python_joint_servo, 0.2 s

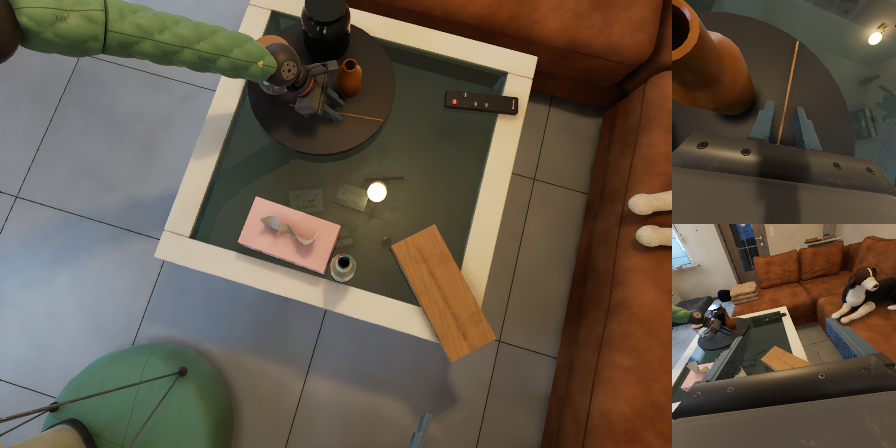R joints 59 63 -70 123 12 -22 -121, 785 -187 864, 78 59 -19, 61 -79 8, 110. L joints 84 48 -127 67 -34 21 -59, 946 476 509, 47 -38 -80, -62 -78 0, 28. Torso joints 503. Camera 717 63 1481, 9 16 -98, 88 -48 0
right.servo_j([1.025, 1.104, -1.230, 2.139, 0.210, -0.391, -2.119])
right.gripper.move(0.110)
left.servo_j([1.464, 0.832, -2.208, 1.163, -0.585, 0.361, -1.031])
left.gripper.move(0.028)
torso.move(0.503)

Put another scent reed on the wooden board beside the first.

left.servo_j([1.465, 0.833, -2.209, 1.164, -0.585, 0.361, -1.030])
left.gripper.move(0.000)
